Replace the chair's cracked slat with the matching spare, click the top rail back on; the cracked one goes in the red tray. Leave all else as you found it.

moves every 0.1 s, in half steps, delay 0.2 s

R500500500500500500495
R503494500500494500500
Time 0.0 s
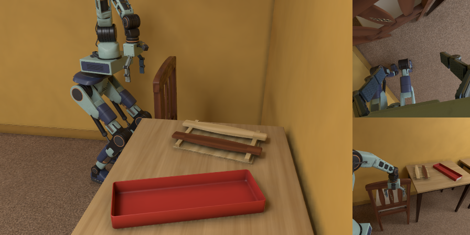C526 R447636642500600501463501407138e404512696

R506486501500482497489
R510474500502470496500
R512466499502460496487
R514460499504452495500
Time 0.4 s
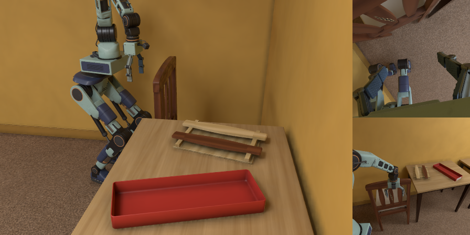C526 R448633642502600501475502403125e403511697

R516456501502448493485
R516456501502448493500
R516454501504446495486
R517456499505446494500
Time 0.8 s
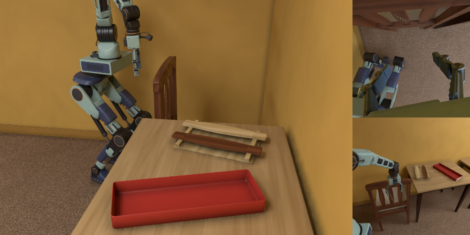C526 R452623642505600504514504401105e401510700

R518456501504444492490
R518458501504446492500
R523460500504446495500e493508480
R524464499504446495500e492510473
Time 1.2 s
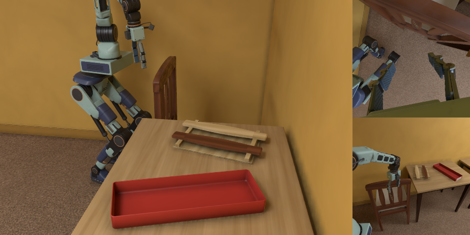C526 R456613642508599510553504415090e400510699

R527466499505446494500
R527468499505448494500
R529468498505446494493
R529470498504450495500
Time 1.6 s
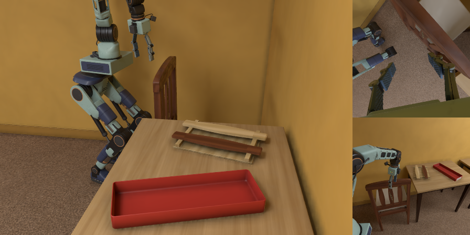C526 R461605641507598516583503444090e399513693

R527474499504454495486
R523480500505464496500
R517486499503472498500
R510492500502484499500
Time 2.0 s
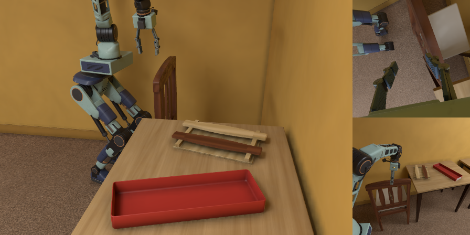C526 R467599641505598521597501476075e401517686

hold
hold
hold
R512510503
R534524504499500498496
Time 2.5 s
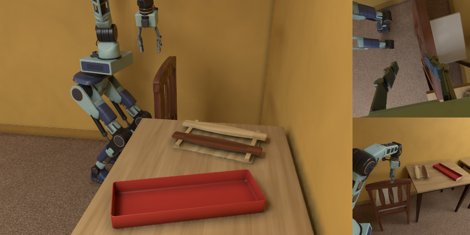C526 R468598641504597522599500483075e401518684

R554540509
R570552512500500500491
R567558512
R546560508499500498491
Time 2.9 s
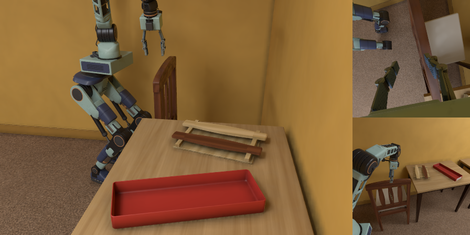C526 R477605642504597522599500483069e407522679

R524560505499500498500
R508560501500500500491
R503556500
R500550500499500498460
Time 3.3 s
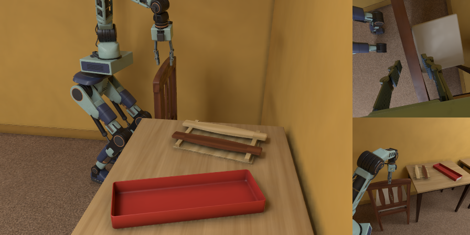C526 R486619644503597522599500483055e412527673

R500532500499500498460
R500512500500500500460
R500502500500500500467
hold
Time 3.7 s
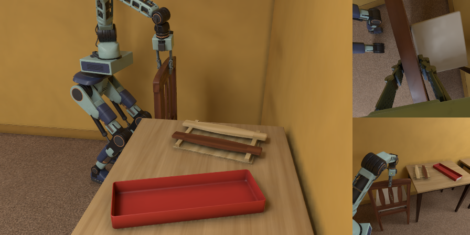C526 R486627644504597522599500483030e413529671

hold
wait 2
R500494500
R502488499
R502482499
